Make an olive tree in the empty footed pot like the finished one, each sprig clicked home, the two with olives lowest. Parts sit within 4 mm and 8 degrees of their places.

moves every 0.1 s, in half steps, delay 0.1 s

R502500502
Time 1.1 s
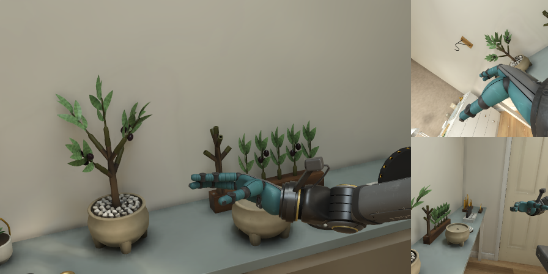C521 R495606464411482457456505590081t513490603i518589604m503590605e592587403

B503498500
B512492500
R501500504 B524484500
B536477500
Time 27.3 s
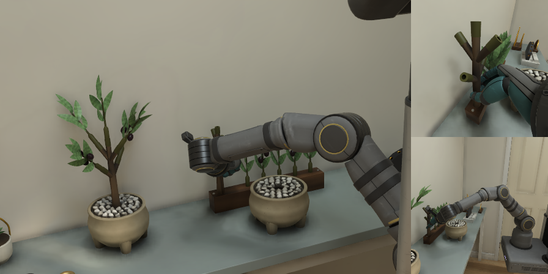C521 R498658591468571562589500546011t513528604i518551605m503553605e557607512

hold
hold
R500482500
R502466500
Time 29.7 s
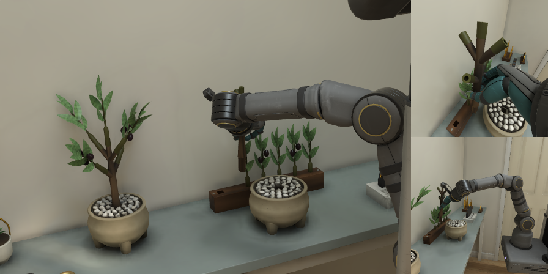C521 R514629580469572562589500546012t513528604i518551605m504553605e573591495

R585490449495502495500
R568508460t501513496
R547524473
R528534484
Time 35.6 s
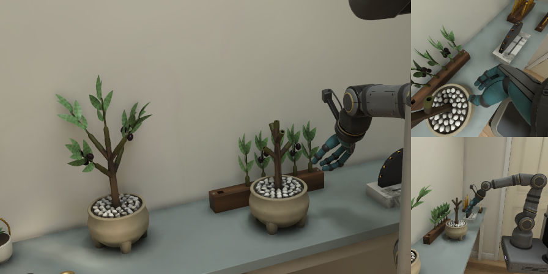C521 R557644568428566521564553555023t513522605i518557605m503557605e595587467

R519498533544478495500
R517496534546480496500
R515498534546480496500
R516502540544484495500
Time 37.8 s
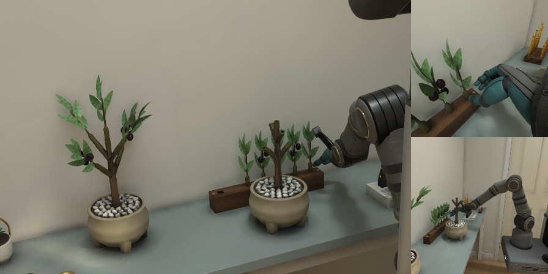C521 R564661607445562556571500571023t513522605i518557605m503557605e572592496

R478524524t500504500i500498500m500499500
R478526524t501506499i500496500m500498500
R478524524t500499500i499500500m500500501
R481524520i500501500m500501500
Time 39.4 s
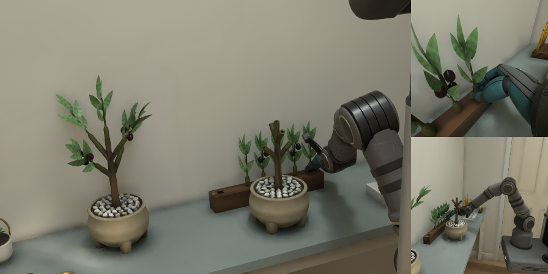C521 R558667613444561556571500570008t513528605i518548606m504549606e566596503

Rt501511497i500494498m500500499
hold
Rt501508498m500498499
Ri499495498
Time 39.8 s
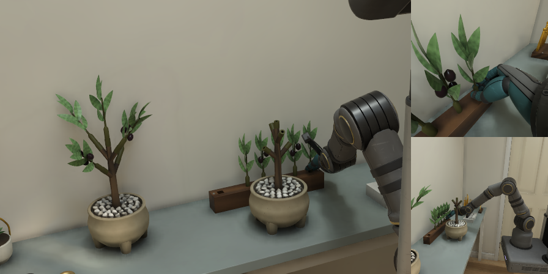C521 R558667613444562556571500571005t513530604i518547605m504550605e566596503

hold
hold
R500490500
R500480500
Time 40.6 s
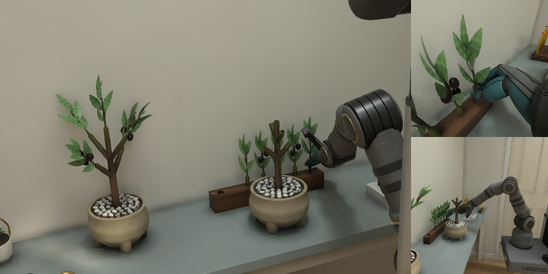C521 R558663613444562555571501571005t513531604i518547605m504549605e567595501

hold
hold
hold
hold
R507472504496502501500
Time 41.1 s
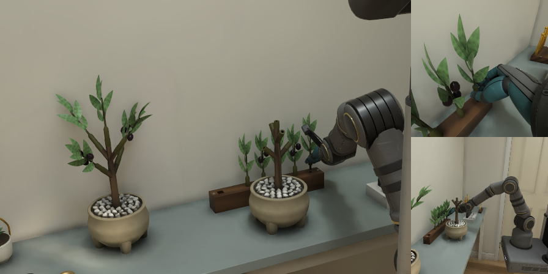C521 R558662613444562555571501571005t513530604i518547605m504549604e568594501

R513444507489502502500
R522410513481502502500
R526388514473500500500
R515376507469498500500
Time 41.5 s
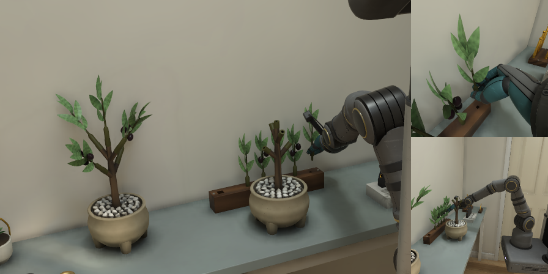C521 R560654614444565552571506570005t513530604i518547605m504549604e572593499

R497374495468492497500
R468376479468486495500t501506499i499495499m500498500
R444382465469482491500t501505499i499496499
R424384455469478491500t501506498i499495498
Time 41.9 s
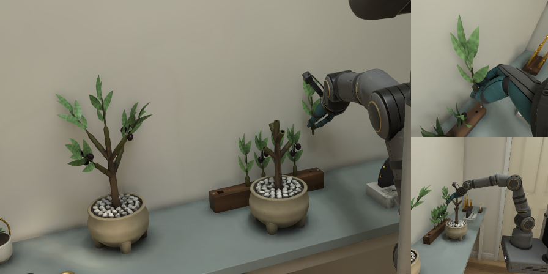C521 R559635613443573538569516571005t513530604i518547606m504549605e578591498

R413390446468476489500t501507498
R407402437464478488500i500495498
R403416428459480489500
R401432419457484489500
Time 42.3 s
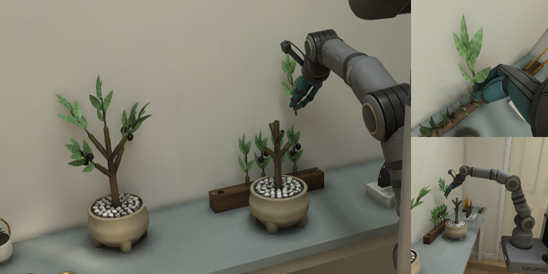C521 R546618604445581518561525575005t513530604i518547605m503549605e576592499

R404450416457486491500
R419470421463490490500
R438488429469492493500
R462508441479494495500
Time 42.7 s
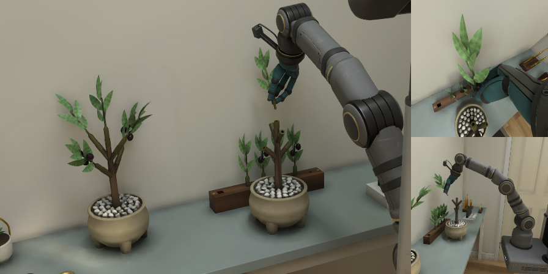C521 R531611591449586496558537573005t513530604i518547605m503549605e569597507

R482522451
R495522466t501505499i499496499
R500514480496500499500
Rm500499499
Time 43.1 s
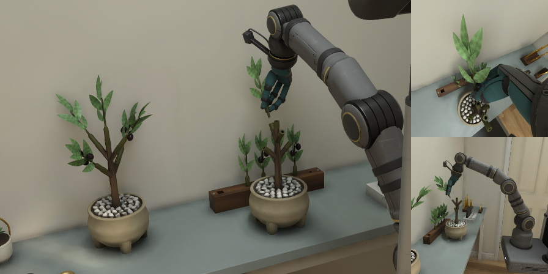C521 R528613583450586489557542571006t513530605i518547606m503549605e568596504

hold
hold
R502504498500498498500
R501508494499496496500
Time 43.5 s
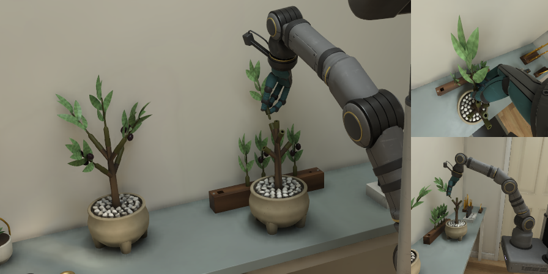C521 R528614582450586489557542570006t513530605i517547606m503549605e569595503

R502512490
R503514488
R504514489
R506514489
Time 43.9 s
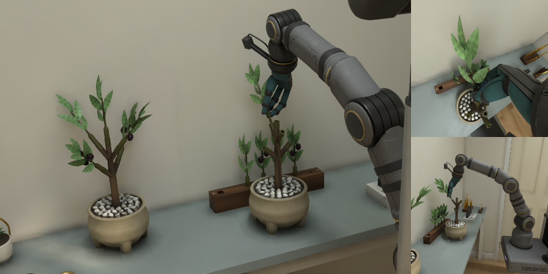C521 R528616581452587487557541571006t513530605i517547606m503549605e569594501

R506510493
hold
hold
hold
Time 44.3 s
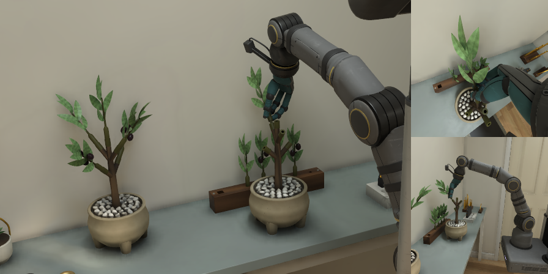C521 R529617580452587487557541571006t513530605i517547606m503549605e570593499

R500500500
hold
Rt501508498i500495498
R503506497t501514495i500491496m500496499
R504512491t502520492i499486494m500494498
R507516487
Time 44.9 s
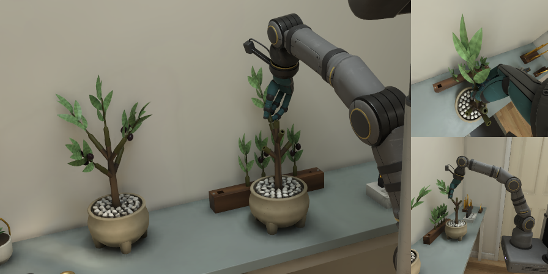C521 R529618579452587487557541571004t512531605i518546605m503549605e571593499

R507518487t502520492m501493497
R504516491t502521491i499486494
Rt502524489i499485493
R501510496t502527487i500485492m500494497
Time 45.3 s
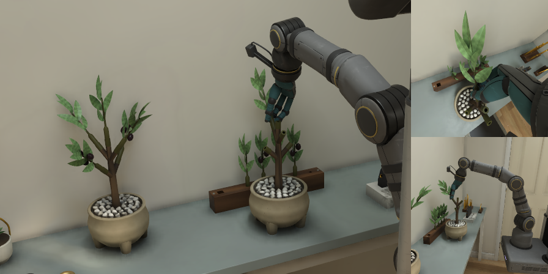C521 R530619578452587488557541572002t514531605i516544605m504547604e572591496

Rt501527486i499485492m500493497
Ri496488494
Rt500526487m500492497
hold
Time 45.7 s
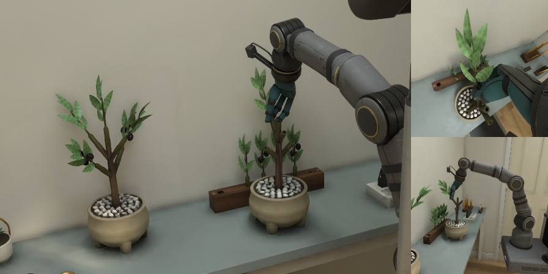C521 R529619578452587488556541572000t514533604i516543604m504548603e573591495

Ri502486493
R503508497
R503510495
hold
Rt500525488i500488494
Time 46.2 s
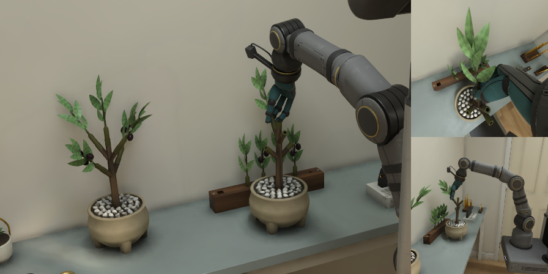C521 R529620577452587488556541572000t514533604i516542603m504548603e573591495

R503510497
hold
Ri498491496m500491497
hold
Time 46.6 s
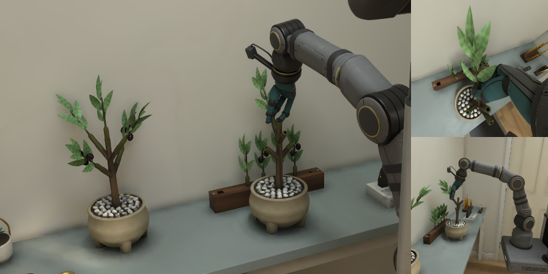C521 R529620577452587488556541572000t514534604i519540603m504548603e573591495

hold
Rt500523488i500489495
R504506501
R499504504i501489494m501491496
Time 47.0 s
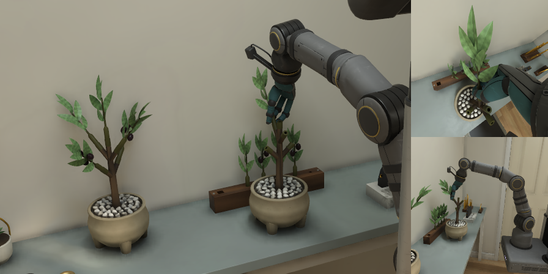C521 R529620577452587488556541572000t512535603i515541603m503548604e573591495

R496500509i502488494
R493496513i501489494
R494494511
Ri499490495m500490495
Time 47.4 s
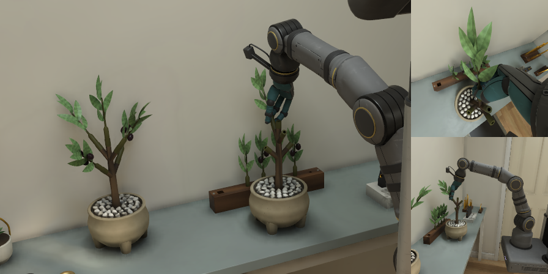C521 R528620578453587487557541571000t511536603i518540603m504548604e572592496

Rt503520490i498493496m500489494
Rt504514493i498498499m500488493
R503494503i498499500
Rt504512494i498497499
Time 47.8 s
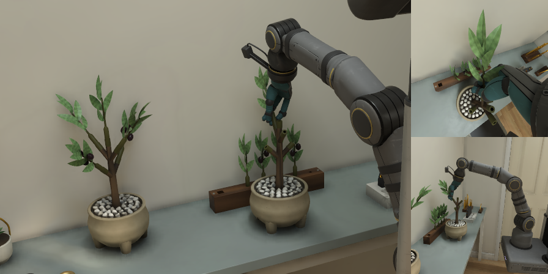C521 R528620579452587487557541571000t510543600i518536601m501547604e571592497

Rt506515492i499491495m503493497
hold
R502496498
R500500502498498498500
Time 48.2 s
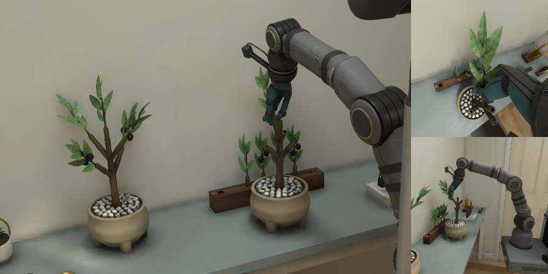C521 R527620579452587487556542571000t509544600i516536601m503547604e571592497

R495502505499496496500
R490504506497494493500
R489506506497494493500t504509496i500495498m501495498
R493504505499494496500t501502500i500499500m500499500
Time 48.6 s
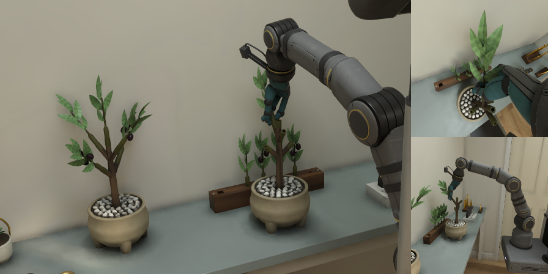C521 R526620579454588486556541572000t509544600i516536601m503547604e570593499

Rt500499500i500501500m500501500
R500502502t500499500i500502500m500502500
Rt501498500i500502500
Rt501497500i500503500m500502499
Rt502487503i500512503m500507500
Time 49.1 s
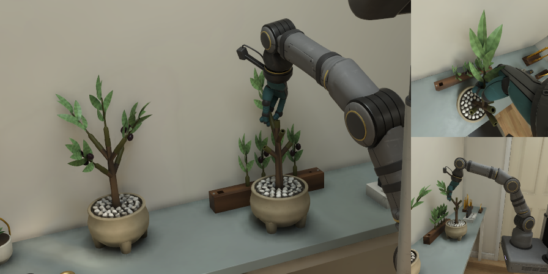C521 R526620580455588485555541573000t508542600i517538602m503550605e569594500

Rt502483503i501517503m500507500
Rt503483504i501517504m500505501
Rt503489502i501510502
hold
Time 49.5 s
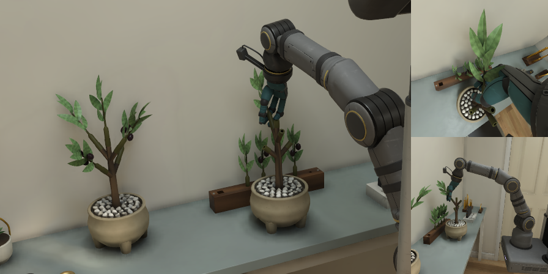C521 R526621580455588485555540573017t511526603i518554605m503557605e569594500

Rt502497501
Ri500501500
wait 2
R506496501500504502500
R512494501501506504500
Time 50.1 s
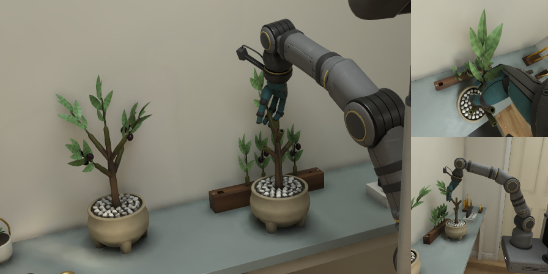C521 R526621580455588485555540573023t513522604i518557605m503557605e569594500

R516492499503510505500
R518492500503510507500
R518492500503510507500
R516492499503510507500
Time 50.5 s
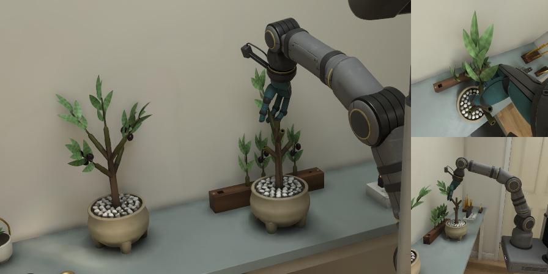C521 R528619580452587488557541571023t513522604i518557605m503557605e570593498

R512494501
hold
R504498501
Rt500503500i500497500m500497500
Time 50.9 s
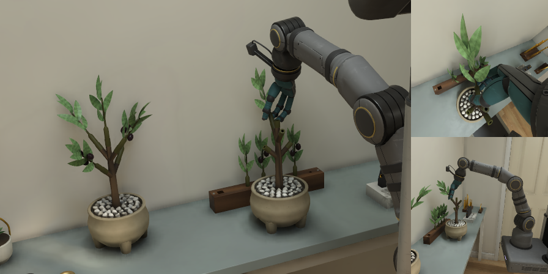C521 R529619580450586491559542569023t513522604i518557605m503557605e572592497

Rt500505500i500495500m500495500
Rt500505500i500495500m500495500
Rt500505500i500494500m500495500
Rt500504500i500494500m500495500
Rt500504500i500494500m500494500
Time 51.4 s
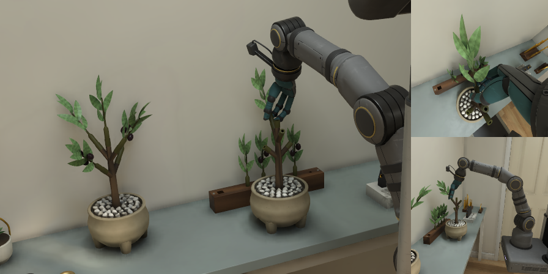C521 R530619580450586491559542569012t513527605i518551606m503552605e572592497

Rt500505500i500494500m500494500
Rt500501500i500495500m501499500
Rt500507497i499496498m501498498
Rt501514495i499493496m501496497
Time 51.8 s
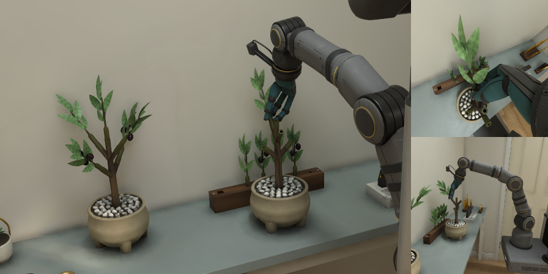C521 R530618580450586491559542569006t513528605i518546606m503548606e572592497

Rt501516494i499492496m500495497
Rt501512496i500494497m500496498
Rt501511496
Rm500495498
hold
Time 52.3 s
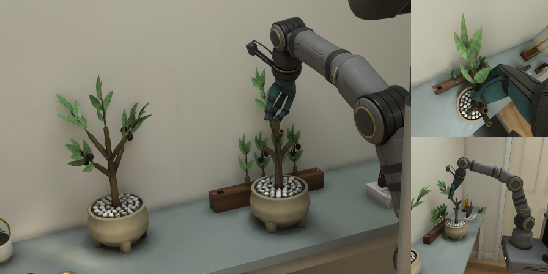C521 R529619580450586491559542569004t513530604i518545605m503549605e572592497

hold
R501496504
R501494506
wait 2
R502498502
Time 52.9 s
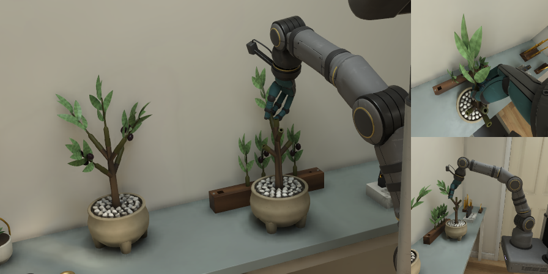C521 R529618580450586491559542569004t513531604i518545605m503548605e572592497

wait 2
R502500500502498500500
R502502498502496500500
R500504498502494502500
R500506498500494502500t501508498i499496499m500496499
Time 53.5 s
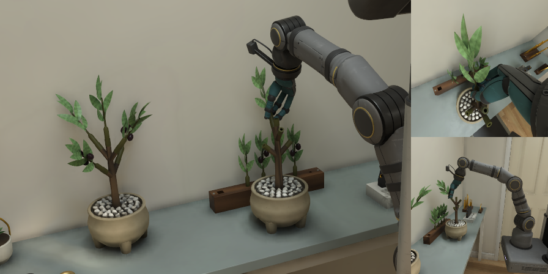C521 R530618580450586491558542570004t513530604i518545605m503548605e572592497

Rt500503499i500499499m500499499
Rt500499500i500501500m500501500
R502500500500498500500t500499500m500502500
Rt500498500i500502500m500502500
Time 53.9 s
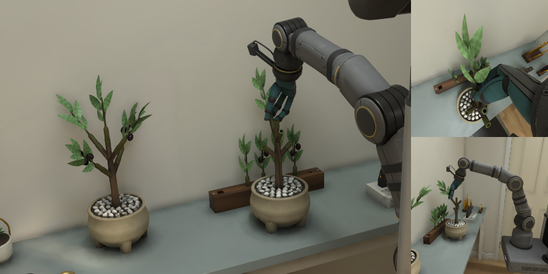C521 R530619580449586489556542571006t513529604i518546605m503549605e573592497

R502500500t500498500i500502500m500503500
R500500500t500495500i500507500m500506500
Rt500494500i500509500m500506500
R500500500
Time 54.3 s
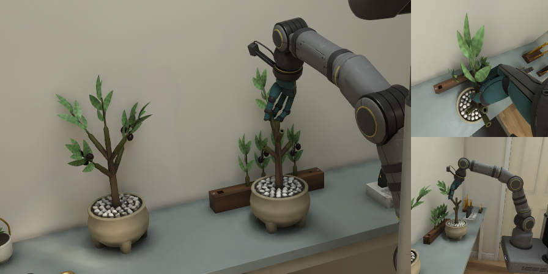C521 R530619580449586489556542572015t513525604i518551605m503554605e573591496

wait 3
Rm501500500
hold
hold
R513480505
R525464507502500500500
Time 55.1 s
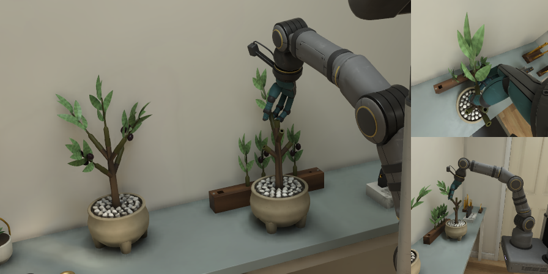C521 R530619580449586489556542572022t513522604i518556605m504557605e573591496

R537458516506502501500
R545468526510502502500
R553488540518502502500
R560508556526504504500
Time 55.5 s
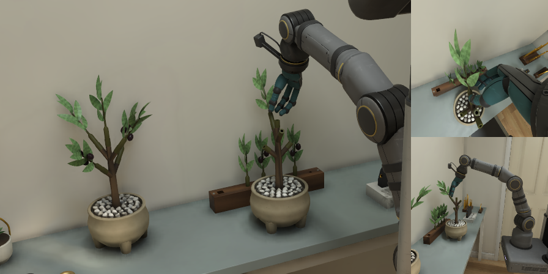C521 R534614582449586491556540572022t513522604i518556605m504557605e574591497

R567532570536504506500
R571556577540504507500
R567578576541504507500
R562596571541504507500
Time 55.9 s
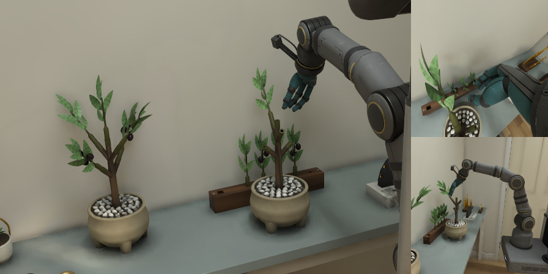C521 R543617592447584506556530577022t513522604i518556605m504557605e578590494

R553614557541504507500
R547626539540502507500
R541630519538502506500
R534630503534502505500
